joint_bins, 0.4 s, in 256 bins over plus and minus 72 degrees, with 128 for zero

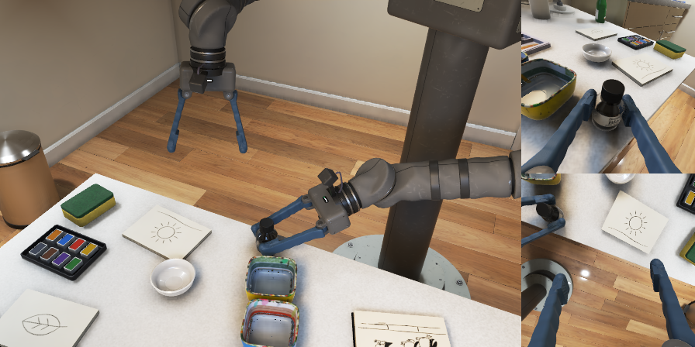R joints 76 15 -73 61 -143 105 133, 693 -89 164, 14 7 -99, 83 -56 8, 124. L joints 40 31 -74 85 -18 -35 -85, 683 76 27, 87 -35 -34, -38 -93 0, 36. Camera 1085 577 671, -49 -63 -60, -78 62 -1

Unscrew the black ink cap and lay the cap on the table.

128 120 126 126 127 128 131 173 124 127 131 129 117 126 130 55
